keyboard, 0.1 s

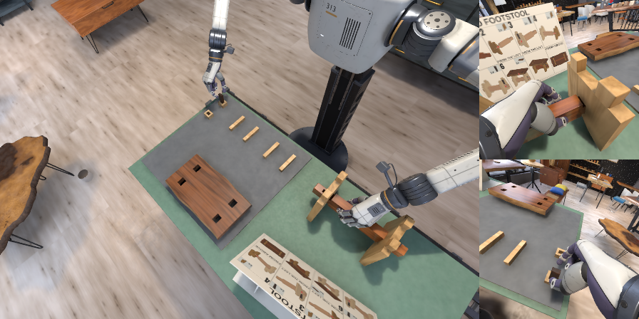R -174 855 797, 26 93 -26, -72 1 -69, 18, tips 15 23 125, 15 69 125, 6 44 74, -10 40 66, -21 39 59. L 274 850 244, -32 89 33, 73 1 68, 24, tips 15 -27 124, 20 -66 125, 4 -65 125, -13 -64 121, -28 -63 109. Base. Camera 946, -9 88 46, 100 10 0

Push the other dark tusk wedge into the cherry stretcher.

R> f2 L> x15
